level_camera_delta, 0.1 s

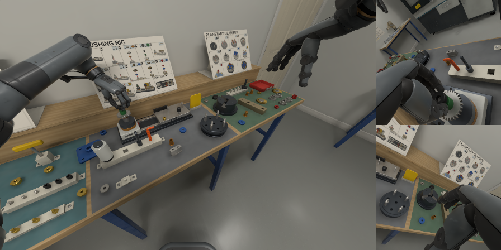R 292 134 376, 0 100 0, -17 0 99, 96, tips 17 -13 122, 29 106 123, 6 107 125, -18 107 121. L -308 318 480, 1 100 1, -98 1 18, 20, tips 17 -29 123, 25 -66 124, 6 -65 123, -14 -43 56. Base. Head 0 42. Camera 1343, 0 67 74, 100 0 0

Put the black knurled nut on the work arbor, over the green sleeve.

R501500501 L501499500499499501486t500498500i500501500m500501500r500500500 B500500500 E500500
